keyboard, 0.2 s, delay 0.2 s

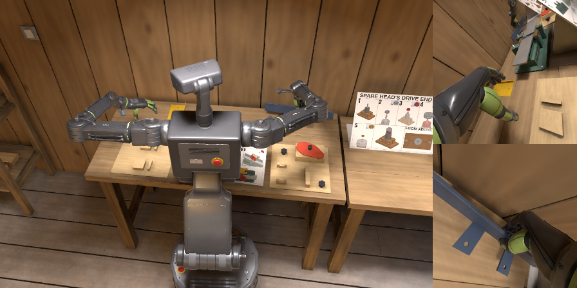R 410 1432 1634, 12 97 -19, 26 16 95, 2, tips 16 39 123, 21 56 126, 4 56 126, -13 56 122, -31 80 112. L -408 1333 1505, 23 97 12, -86 26 -44, 89, tips 16 6 124, 21 -99 125, 4 -99 125, -13 -99 121, -27 -98 106. Base. Camera 1501, -2 72 70, 100 3 0

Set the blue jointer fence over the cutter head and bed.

R> x2
